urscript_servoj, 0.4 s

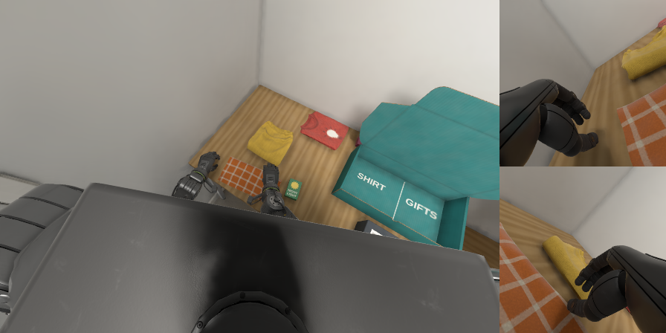R joints -11 11 -45 94 -64 -39 76, 392 -10 852, 46 6 -88, 88 12 47, 19, tips 12 23 105, 17 55 105, 3 55 105, -11 56 102, -23 58 91. L joints -25 17 -7 100 -5 -8 25, 406 217 852, 47 -12 -88, -88 3 -47, 19, tips 13 -23 104, 17 -55 105, 4 -55 105, -10 -55 102, -23 -58 92. Torso joints 891. Base. Camera 110 11 1538, 40 7 -91, 18 -98 0
servoj([-0.1895, 0.1892, -0.7881, 1.6458, -1.1149, -0.6797, 1.3290]) # right
rq_move(195) # right
set_thumb([0.012, 0.023, 0.105]) # right
set_index([0.017, 0.055, 0.105]) # right
set_middle([0.003, 0.055, 0.105]) # right
set_ring([-0.011, 0.056, 0.102]) # right
set_little([-0.023, 0.058, 0.091]) # right
servoj([-0.4368, 0.2957, -0.1258, 1.7505, -0.0954, -0.1397, 0.4345]) # left
rq_move(193) # left
set_thumb([0.013, -0.023, 0.104]) # left
set_index([0.017, -0.055, 0.105]) # left
set_middle([0.004, -0.055, 0.105]) # left
set_ring([-0.010, -0.055, 0.102]) # left
set_little([-0.023, -0.058, 0.092]) # left
set_torso([0.891])
set_base([0.000, 0.000, 0.0000])

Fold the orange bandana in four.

servoj([-0.1812, 0.2321, -0.8025, 1.6844, -1.0150, -0.6648, 1.2428]) # right
rq_move(194) # right
set_thumb([0.013, 0.023, 0.105]) # right
set_middle([0.003, 0.056, 0.105]) # right
set_index([0.017, -0.054, 0.105]) # left
set_middle([0.003, -0.055, 0.105]) # left
set_base([0.000, 0.000, 0.0003])
